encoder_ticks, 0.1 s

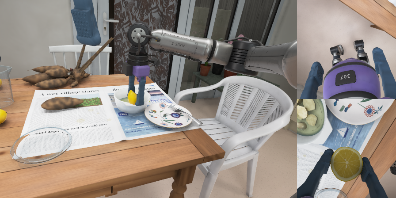R joints 51 68 -47 95 -103 97 -31, 472 -463 127, 0 0 -100, -79 61 0, 53. L joints 113 1 -78 86 113 -103 90, 372 -62 377, 0 0 -100, 0 -100 0, 100. Torso joints 176. Camera 212 70 414, 33 -83 -44, -91 -41 9
2633,2817,1516,3129,873,3157,1690,53,3332,2064,1161,3029,3329,875,3071,100,176

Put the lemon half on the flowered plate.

2581,2913,1531,3145,920,3109,1635,51,3332,2064,1161,3030,3329,875,3071,100,176
